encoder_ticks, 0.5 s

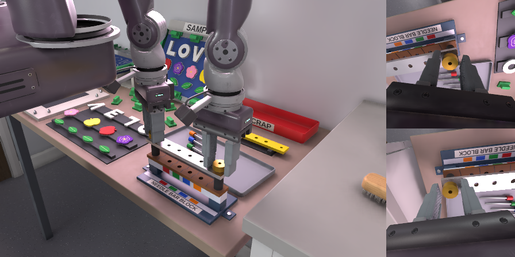R joints 31 12 73 95 26 0 -62, 253 -308 893, -1 0 -100, -8 100 0, 36. L joints -59 34 51 77 0 17 36, 252 -125 894, 0 -1 -100, 38 92 0, 36. Torso joints 832. Base. Camera -152 -597 1239, 66 58 -48, 66 -75 1
2405,2188,2881,3130,2344,2044,1342,36,1382,2437,2630,2925,2047,2242,2457,36,832,0,0,2048

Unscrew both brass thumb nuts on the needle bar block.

2408,2179,2889,3126,2700,2050,1757,36,1381,2440,2624,2930,2044,2242,1684,36,832,0,0,2048
